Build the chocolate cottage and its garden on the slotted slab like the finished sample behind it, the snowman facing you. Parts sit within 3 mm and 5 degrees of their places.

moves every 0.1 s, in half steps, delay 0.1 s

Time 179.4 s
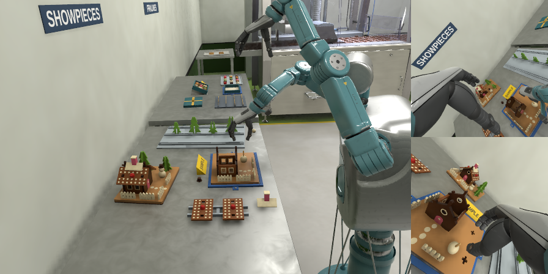C523 R533651586496600500400496505043t515518625i523576626m507577626e611592633 L543553551494600502595506470096t515512623i521394624m504394625e596561505

R531524607499504498500t500500499i500497500m500497500e567528555
R530524610499504498500t500504500i500495500m500495500e566530549
R530524610501504497500t499500500i501500500m500500501e565532543
R530526609501504497500t500507499i500498499m500497499e565532537
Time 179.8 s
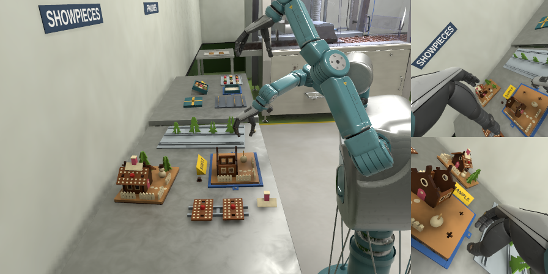C523 R539656609497600500400497507038t516519624i523573626m506573625e625598645 L543553551494600502595506470096t515512623i521394624m504394625e596561505

R529524608500504500500t500501500i500498500m500498500e562530531
R529524608500504500500t500503500m500497499
R529524608501504497500t500507499i500495500m500495499
R530526609501504497500t500501500i500499500m500499500
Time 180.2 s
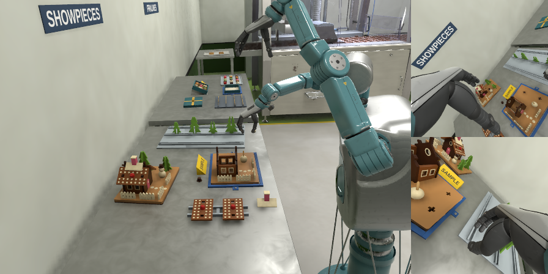C523 R546661631497600500401497510033t515523624i524571625m506571625e639605652 L543553551494600502595506470096t515512623i521394624m504394625e596561505

R529524608501504497500t500498501i500501500m500501501
R529524608499504498500t500496501e536520508
R529524608499504498500e529516507
R529524608502504499500m500501500e522516505
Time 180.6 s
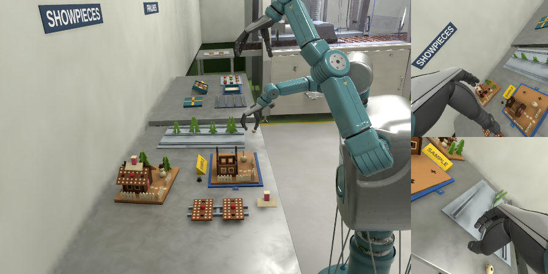C523 R553667657499600499401499513033t515522625i524571625m506571626e649611655 L543553551494600502595506470096t515512623i521394624m504394625e597561505

R527526600502504499500e514516502
R523526586502504499500
R515520563
R509516540
